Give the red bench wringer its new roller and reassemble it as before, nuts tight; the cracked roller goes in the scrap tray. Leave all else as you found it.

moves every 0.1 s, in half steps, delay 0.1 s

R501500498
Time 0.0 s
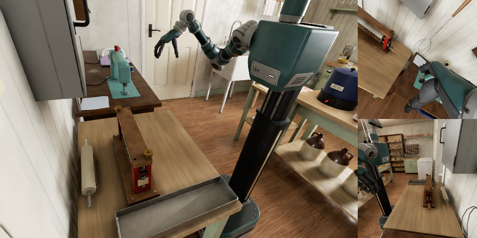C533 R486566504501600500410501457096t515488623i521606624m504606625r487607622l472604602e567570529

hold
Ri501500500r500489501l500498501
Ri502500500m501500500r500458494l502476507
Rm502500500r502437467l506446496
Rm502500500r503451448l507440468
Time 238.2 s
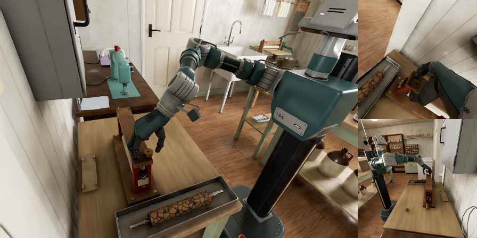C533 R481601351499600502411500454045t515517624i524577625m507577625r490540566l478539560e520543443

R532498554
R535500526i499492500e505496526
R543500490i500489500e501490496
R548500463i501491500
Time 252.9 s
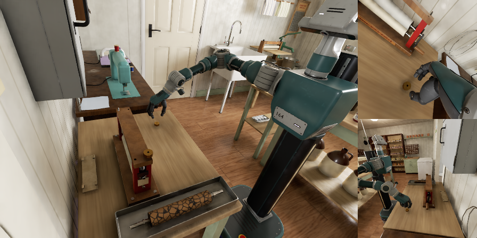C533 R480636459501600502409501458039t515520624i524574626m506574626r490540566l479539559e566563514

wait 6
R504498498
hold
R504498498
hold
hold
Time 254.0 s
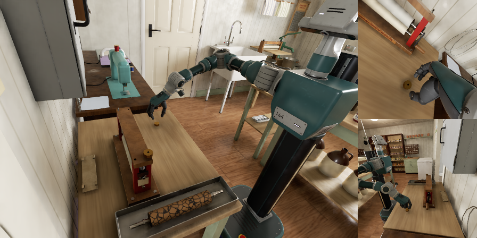C533 R480637459500600502409501458039t515520624i524574626m506574626r490540566l479539559e566563514

R503514490
R503528482
R502538487
R502542494t500503500i500496499m500496499
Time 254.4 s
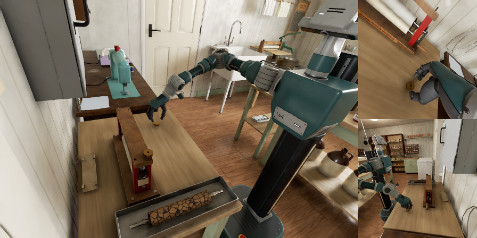C533 R480641457500600502409501458039t515520624i524574626m506574626r490540566l479539559e564563513

R504534498t500505500i500494499m500494499
R504522498i500495500m500494500
R503510500t500504500i500496500m500495500
Rt500504500i500496500m500495500
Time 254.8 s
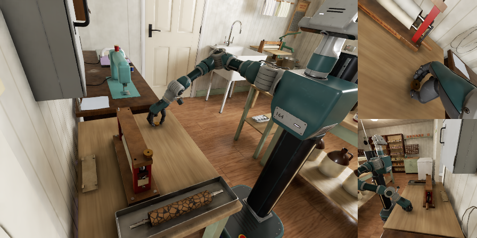C533 R480648457500600502409501458029t515524624i524569625m506568625r490540566l479539559e561563511

Rt500504500i500495500m500495500
Rt500499500m501500500
Rt500499500i500496500m500501499
Rt500507498i499499499m500496498
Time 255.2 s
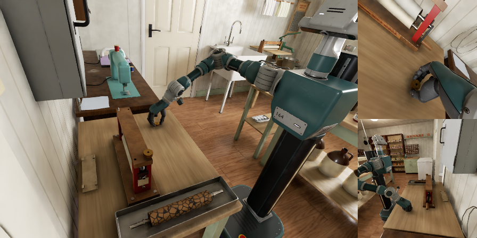C533 R480648457500600502409501458025t515525625i524564625m507566626r490540566l479539559e561563511

Rt501515497i499497499m500493498r500500497l500500498
Rt501512498i499498499m500494499l501500497
R502496497t501512497i499495499m500493498r500500497
R502482497r500500497l501501497
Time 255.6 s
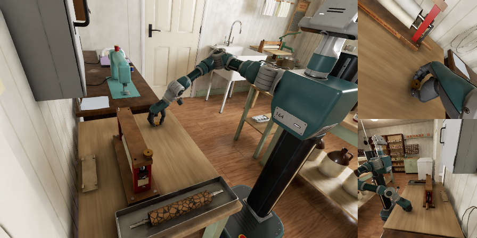C533 R480648457500600502409501458022t515527624i524565625m507565626r490540563l479539557e561563511

R500464497r500500497
R496444492r500500497l500500498
R488428483r500500497l500500498
R479418472500498500500t500512497l500500498
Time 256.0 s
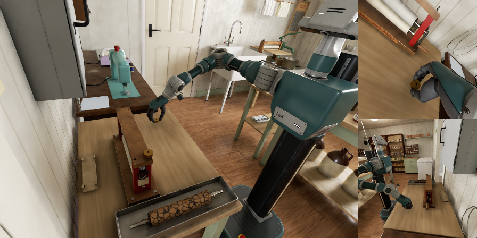C533 R479639456500600502409501458022t516527624i524564625m507565626r491540560l479540554e563562512

R470412463t501514496i499494498m499492497r500501498l500501498
R464412455500498500500t501516496i499493498m499491497
R460416453500498500500t501517495m499490496l500501499
R458422449500498500500i499493498r499501499l500501499
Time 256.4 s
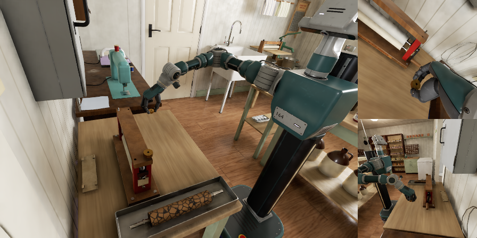C533 R472623449500600502410501457022t516527624i524564625m506564625r491540557l479540552e558560509

R455424446500498500500
R452428444e446456452
R452432441502498501500r500502499e447452448
R447434438500496503500e446456439
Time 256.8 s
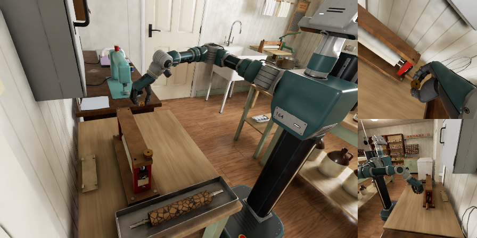C533 R460604436501600502410501455021t516528624i524564625m505564625r490541557l478541551e546554501

R445446436e445470434
R442454434e445476426
R445470434500498500500e449480422
R456488445
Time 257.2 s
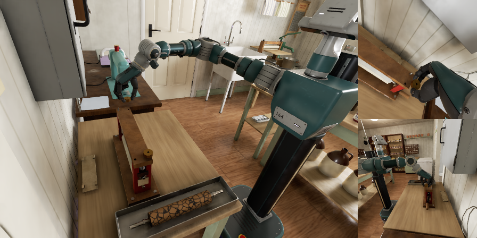C533 R449594424500600502411501454021t516528624i524564625m505564625r490543556l478541551e535546486

R469506462t500516496
R484518481
R496522492
R503516500
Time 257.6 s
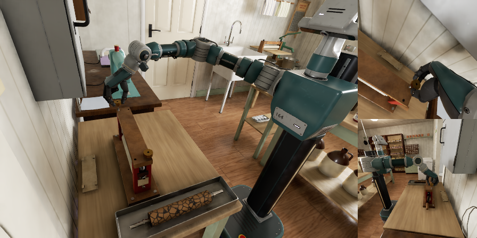C533 R440595415500600502412501453021t515528624i524564625m505564625r490543556l478541551e528545475

hold
hold
hold
Rt500515496m500491496
hold
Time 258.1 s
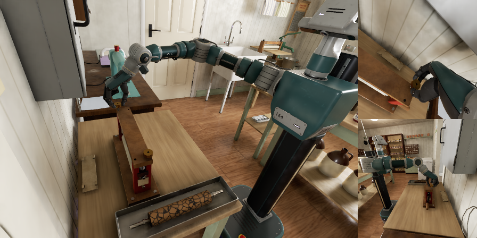C533 R440597415500600502412501453021t515528624i524564625m505564625r490543556l478541551e528546475

hold
R504498498
R506502499
R506506499
R506510499
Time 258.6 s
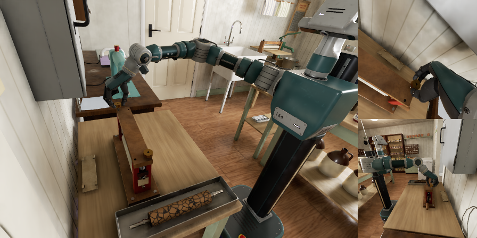C533 R441597415500600502412501453021t515527624i524564625m505564625r490543556l478541551e528546476

R504508498
R504508498
R504506498
hold
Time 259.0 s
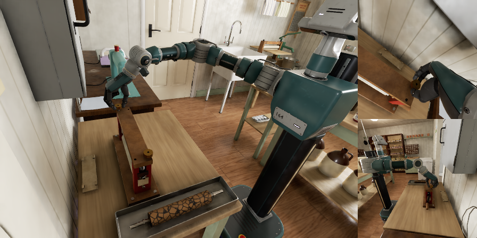C533 R441600415500600502412501453021t515527624i524564625m505564625r490543556l478541551e528547476

hold
hold
R503502500
R503504500500504500500
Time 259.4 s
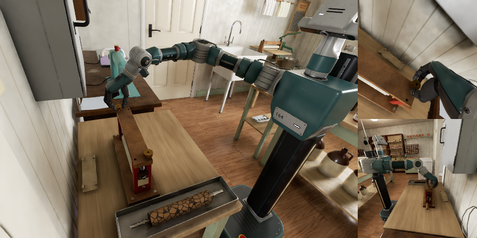C533 R441600415500600502412501453021t515527624i524564625m505564625r490543556l478541551e528547476

R504502498500524500500
R504500498502546501500
R504500498501564498500
R504502498501572498500t502512497i499495498m500492497
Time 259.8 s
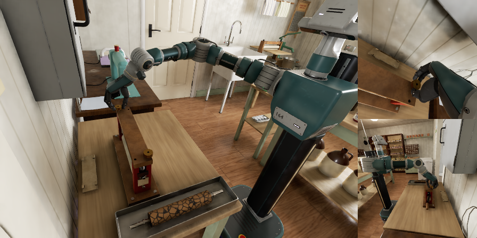C533 R441601415500600502403500475021t513528624i524564625m505565625r490543556l478541551e528546475

R504502498500548500500t501504499i500498499m500497499
R504500498500518500500t500499500i500501500m500501500
Rt501499500i500502500m500501500
Rt501498500i500502500m500501500
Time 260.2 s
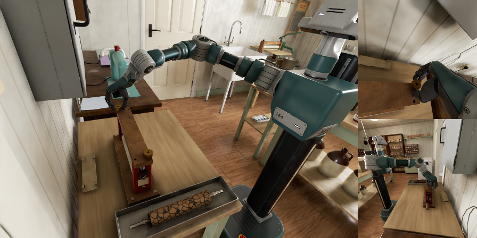C533 R441600415500600502400500504024t513526624i524565625m505566625r490543556l478541551e526543470

Rt501498500i500502500m500502500
R503500500502496501500t500495500i500506500m500505500r500499501l500499501
R503498500502472501500t501491500i500510500m500511499r500499502l501498503
R504496501500446500500t501493500m501508500r500498506l500498505e509508524
R503494502499434502500r500499504
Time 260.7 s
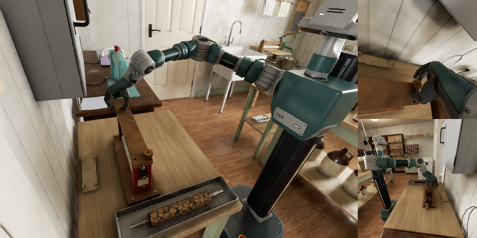C533 R441601415500600503400501495036t514521624i524572625m505573625r490542557l478540552e527544471

R504494505499436502500l500500502
R513500532499460502500r500498503l501500502
R525500556
R533498550r500499503
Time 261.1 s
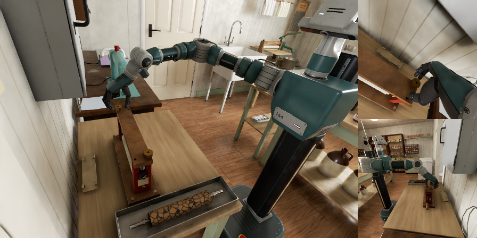C533 R442601418500600502411501455045t514517624i524576625m506577625r490540562l478539556e529547478

R537500528501500498500i498492500l500500502
R545500494i499486500
R549498464i501484500r500501501
R544498438i502490500r500501501
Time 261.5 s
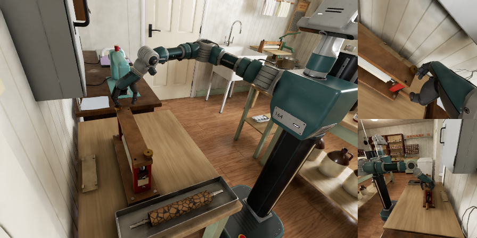C533 R448601425500600502411500455047t514517624i521580625m506577625r490539565l479539559e535548487

R526500432i502498500
R500506440i501503500m502505501
R469508464i500505500m502507502
R444500498
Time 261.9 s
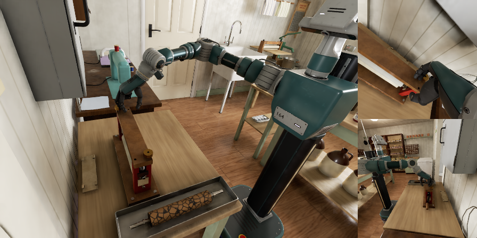C533 R454600414499600502411500454040t514517624i524571625m506574624r490540566l478539559e532547482

R438496523i500502500m499500500e479500464
R460494520m499499500
R489496504499500502500i500501500
hold
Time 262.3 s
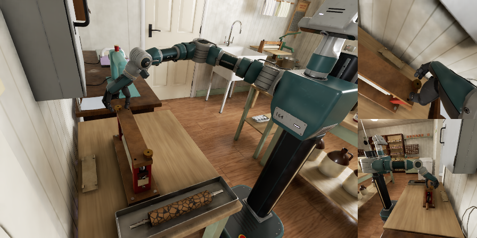C533 R441601415500600502411501454045t515517624i524576625m506577625r490540566l478539559e528547476

hold
R514500531
R526500559
R532498554
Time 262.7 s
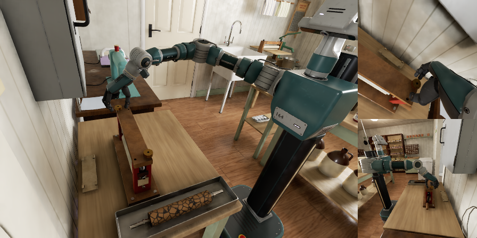C533 R442601417500600502411501453045t515517624i523577625m506577626r490540566l479539559e529547478

R537498528i499492500
R543498492i500487500
R548498463i501487500
R542498437i502493499
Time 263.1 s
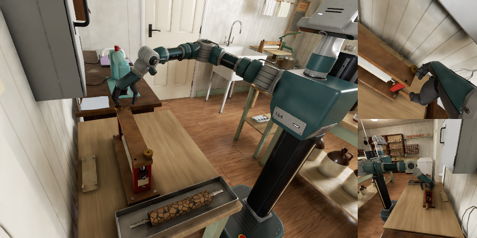C533 R447601426500600501411500455047t514517624i522582626m506577626r490540566l479539559e535549487

R526500432i502500500
R501506438i501503500m503505501
R471508466i500504500m502508501
R460502507i500503500m501504500
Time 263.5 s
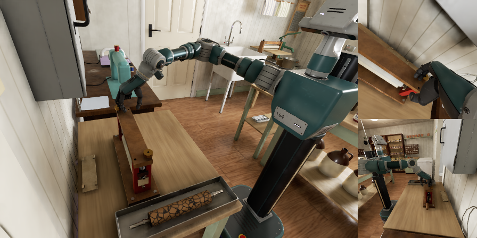C533 R453601413499600502411500454042t514517624i524573625m506574625r490540566l479539559e532547483

R464498541m500501500e498504499
R478496556m499499500e508504513
R490498560m498494499e513508522
R508500549m498491499e515508526
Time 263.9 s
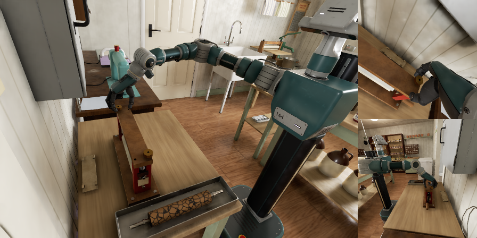C533 R445601417500600501412501453050t515517624i525581625m507583626r490540566l479539559e531548481

R528500529i497488500e518500526
R544498495i498483500m500499500e512496517
R550498463i500483499m501502500e505498506
R544496438i501490499
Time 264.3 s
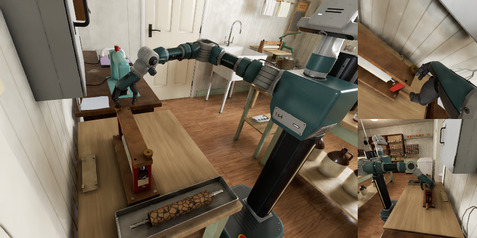C533 R448602426500600501411501455045t514517624i522579626m506575625r490540566l479539559e535548487

R526500435i501500500
R499506442i501505501
R472508467i501506500m501507502
R461502508i500504500
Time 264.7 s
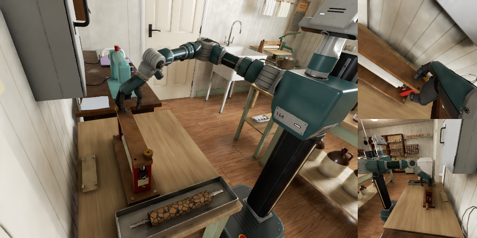C533 R453601415499600501411500454040t515517624i523571625m506573624r490540566l479539559e532547482

R464496541i500502500m500500501
R475496556m499498500
R490500560m498493499
R511500548m499492498
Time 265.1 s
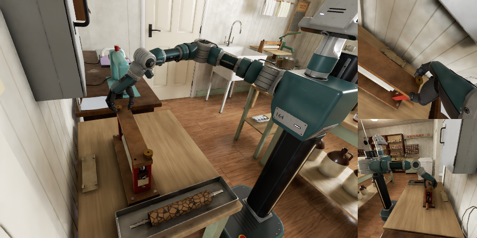C533 R445601416500600502412501453048t515517624i524577625m508583627r490540566l479539559e531548480

R530500527i498488500m500497499
R544500495i499484500m500501500
R550498463i500485499
R544496438i501492499e492486487
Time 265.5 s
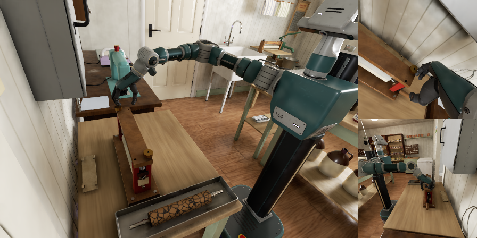C533 R448602426500600501411500455045t514517624i522579626m506576625r490540566l479539559e535549487

R526500435i501500500e487486478
R501506438i501504500m503505501
R472508464i501505500m502508502
R460502507m501505501
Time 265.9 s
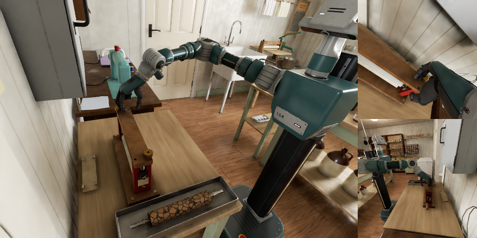C533 R453601413499600502411500454041t515517624i523572625m506574624r490540566l479539559e532547482

R466496542m500501500
R477496558i500501501m499499500
R489498562m498494499
R510500550m499492499
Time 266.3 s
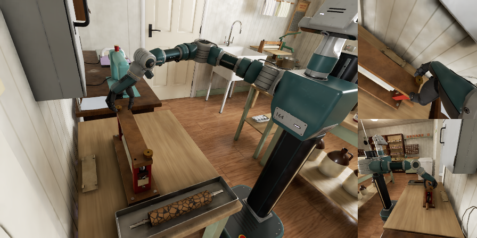C533 R444602417500600501412501453050t515517624i525581625m507583626r490540566l479539559e531548480

R531500528i497488499m500497499
R545498494i499485499m500499500
R549496462i500488499m500501500
R542498437i501494499
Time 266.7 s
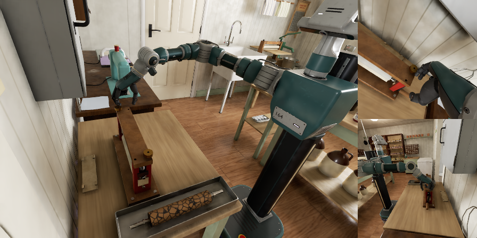C533 R448602426500600501411501455044t514517624i522577625m506576625r490540566l479539559e535549487

R526500432i501500500e485490476
R501504438i501504501m501506502e478488463
R472506464i501505501m502509503
R460500507m501504501
